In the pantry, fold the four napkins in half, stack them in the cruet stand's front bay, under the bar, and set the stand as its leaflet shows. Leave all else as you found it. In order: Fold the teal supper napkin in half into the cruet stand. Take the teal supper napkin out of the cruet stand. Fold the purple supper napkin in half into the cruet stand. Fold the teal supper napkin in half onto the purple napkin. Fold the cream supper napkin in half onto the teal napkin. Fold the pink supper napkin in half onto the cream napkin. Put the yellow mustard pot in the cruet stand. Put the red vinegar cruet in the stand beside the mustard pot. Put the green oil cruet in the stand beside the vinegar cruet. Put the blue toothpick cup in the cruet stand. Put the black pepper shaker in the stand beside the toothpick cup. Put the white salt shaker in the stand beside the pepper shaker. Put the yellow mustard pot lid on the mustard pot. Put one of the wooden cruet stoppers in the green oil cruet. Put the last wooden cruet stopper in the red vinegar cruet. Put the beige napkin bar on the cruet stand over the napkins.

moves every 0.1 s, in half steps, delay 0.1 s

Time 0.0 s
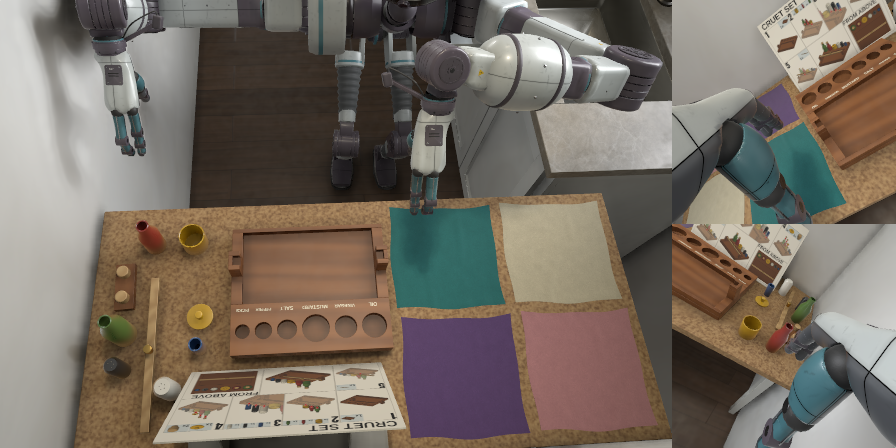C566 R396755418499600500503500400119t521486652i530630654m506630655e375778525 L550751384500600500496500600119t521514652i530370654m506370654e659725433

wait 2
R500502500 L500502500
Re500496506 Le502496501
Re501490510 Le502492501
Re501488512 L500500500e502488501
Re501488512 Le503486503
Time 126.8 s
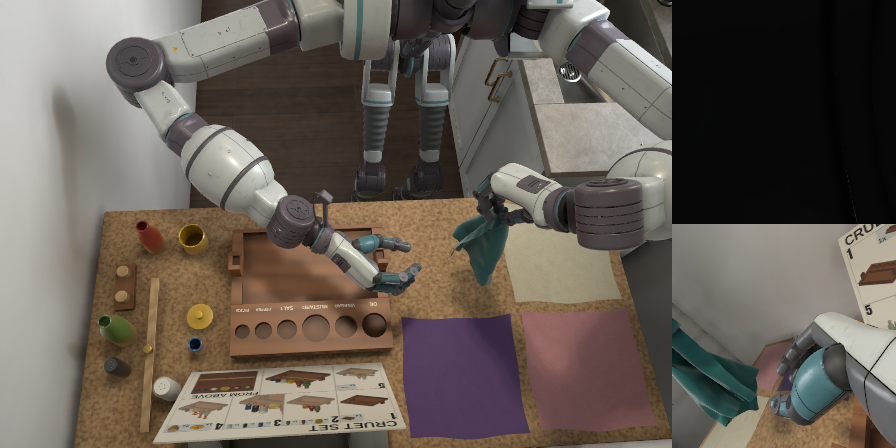C566 R545758340590534528529501404028t522534653i530583654m506582654e405726428 L579714346499600500561500421000t522450651i530431653m506432653e677703376

R516496498501490496500 L500500500500520498500
R516496500501490498500 L500500500500520498500
R516496500501490498500 L498500500500522500500
R516496500501490496500 L498500500500522500500
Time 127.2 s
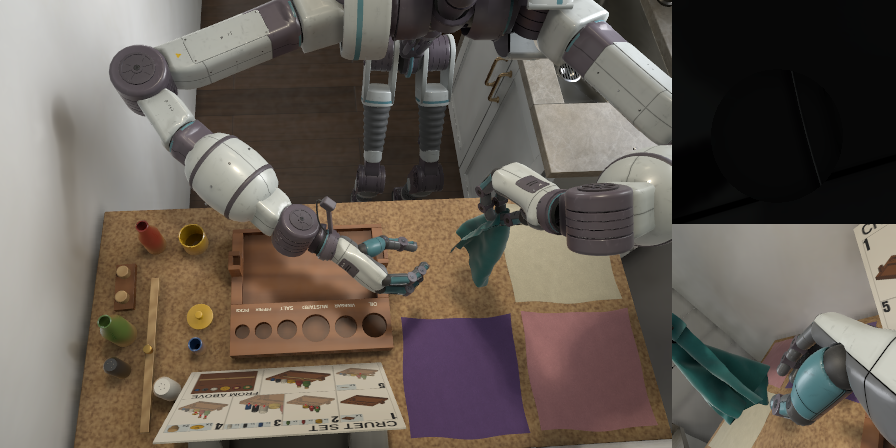C566 R549757340588532535536501407028t522534653i530583654m506582654e407727423 L579714346499600500549500413000t522450651i530431653m506432653e673704374

R516496500499490496500 L500500500500522498500e482496492
R516494498500490498500 L500500500500520498500
R516494500501490498500 L500500500500520500500e487480497
R516496500501490498500 L500500500500520500500e490470501
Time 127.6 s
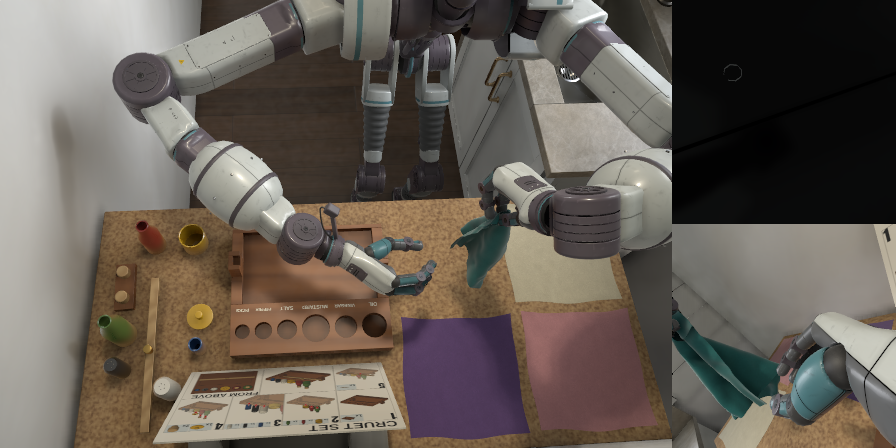C566 R552756341586530541543501410028t522534653i530583654m506582654e410727419 L579714346499600500535500406000t522450651i530431653m506432653e669702372

R516496500501490498500e514496476 L500500500500522498500e488474501
R516496500501490498500e514494476 L500500500500520498500e487480497
R514496499500490498500e513496478 L500500500500518500500e492476502
R510498499500492498500 L500500500500514500500e495474503
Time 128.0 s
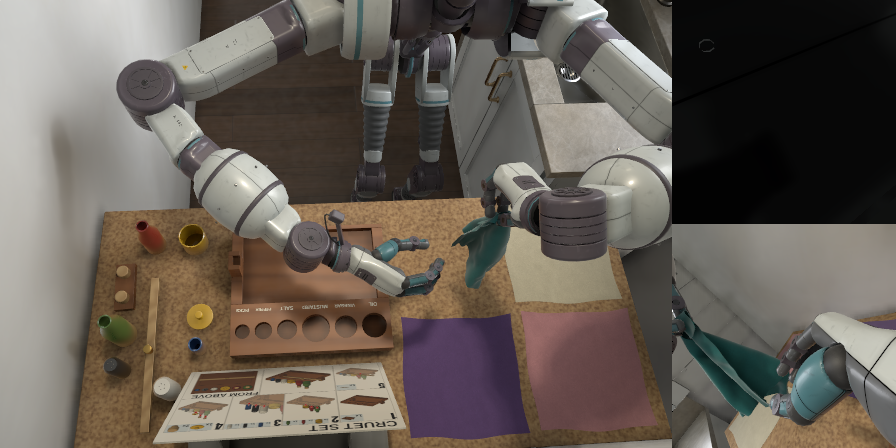C566 R555756341583528548550500413028t522534653i530583654m506582654e412727414 L579714346500600500521500402000t522450651i530431653m506432653e667697372

R508496500 L500498500500510500500e497476505
R504498501500498500500 Le497480503
L498502500500502500500
R502498500 L498500500
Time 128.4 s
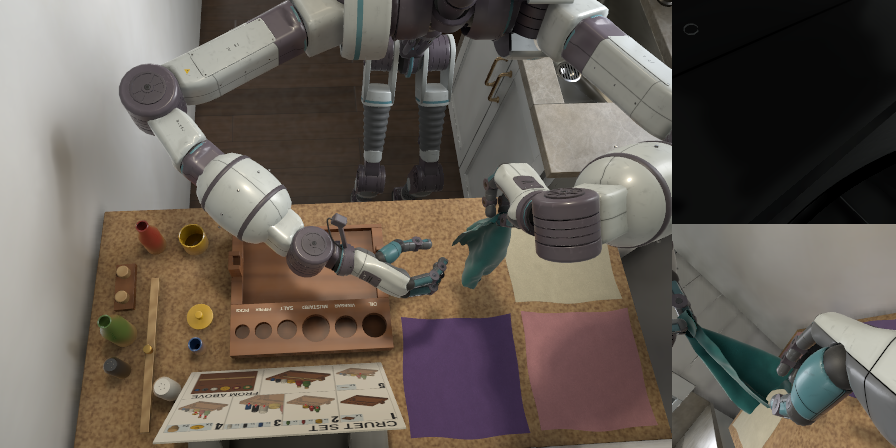C566 R556755341582528549552500414028t522534653i530583654m506582654e413726413 L579714346500600500516500401000t522450651i530431653m506432653e667694373

hold
hold
hold
hold
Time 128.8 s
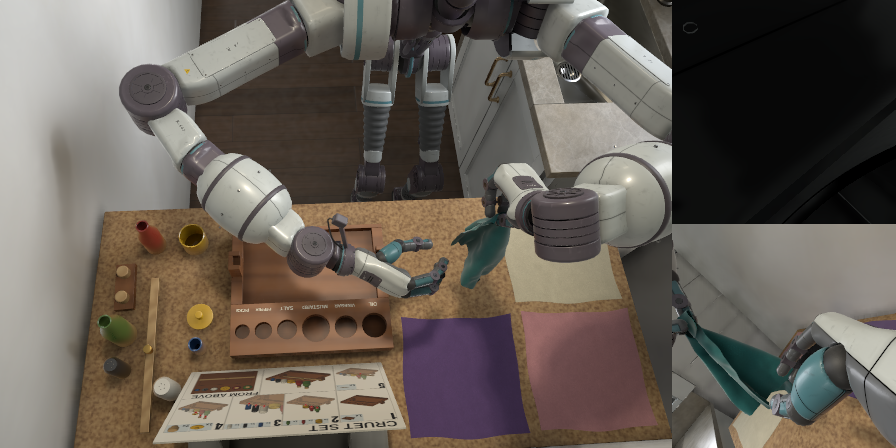C566 R557755341582528549551500414028t522534653i530583654m506582654e413727412 L579714346500600500516500401000t522450651i530431653m506432653e667694373

hold
hold
hold
hold
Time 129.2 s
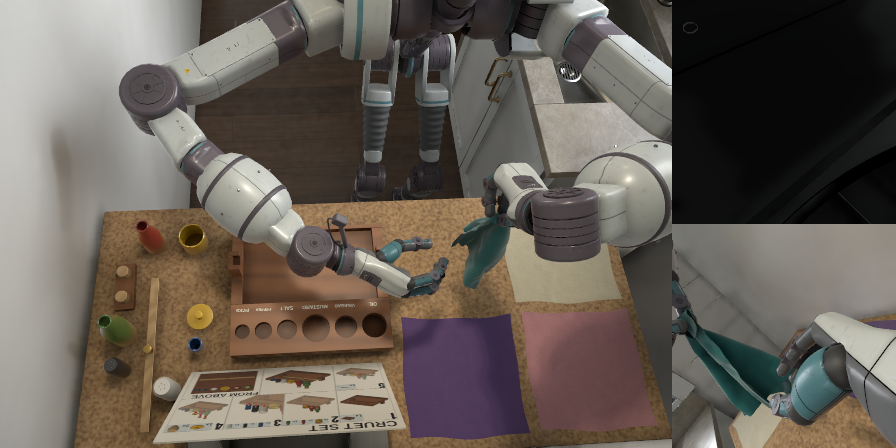C566 R557755341582528549551500414028t522534653i530583654m506582654e413727413 L579714346500600500516500401000t522450651i530431653m506432653e667694373

hold
hold
hold
hold
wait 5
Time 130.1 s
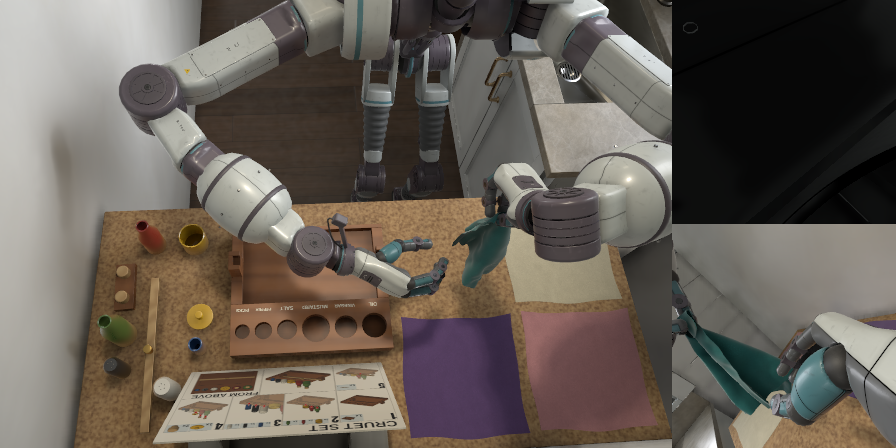C566 R557755341582528549551500414028t522534653i530583654m506582654e413727413 L579714346500600500516500401000t522450651i530431653m506432653e667694373

hold
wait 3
R502500501
R505502505
R510504508
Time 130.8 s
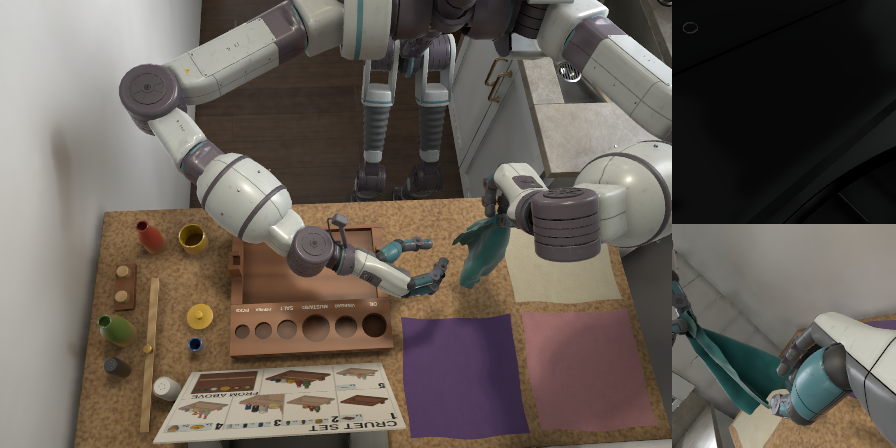C566 R557755341582528549551500414028t522534653i530583654m506582654e413727412 L579714346500600500516500401000t522450651i530431653m506432653e667694373

R515504511
R520506514
R525506516
R527508516
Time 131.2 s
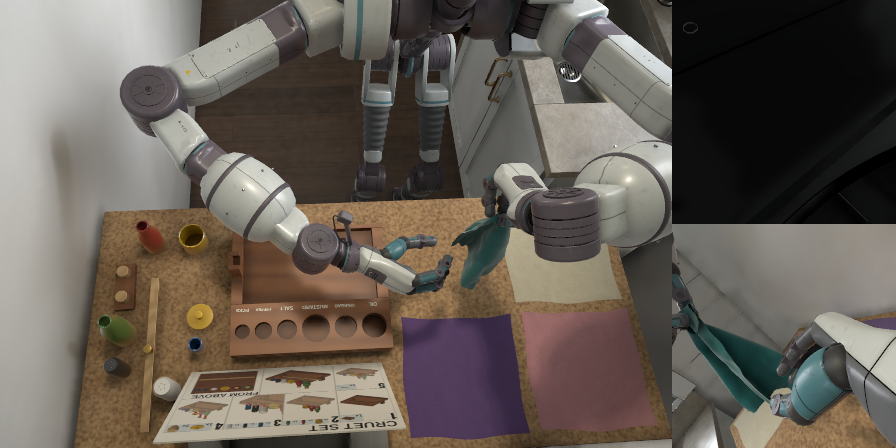C566 R560756344582528549552500414028t522534653i530583654m506582654e414727411 L579714346500600500516500401000t522450651i530431653m506432653e667694373

R527508518
R527508518
R527506518
R527506518
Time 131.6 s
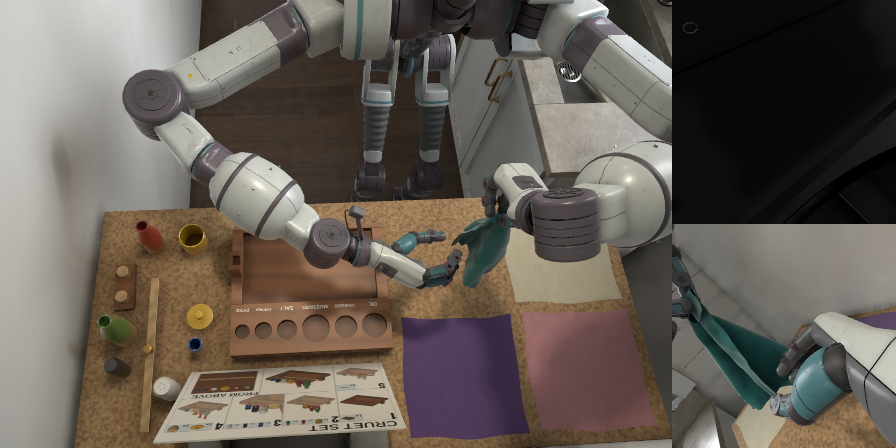C566 R566758347582528549551500414028t522534653i530583654m506582654e416727409 L579714346500600500516500401000t522450651i530431653m506432653e667694373

R527506516
R522506513
R518506512
R513504509
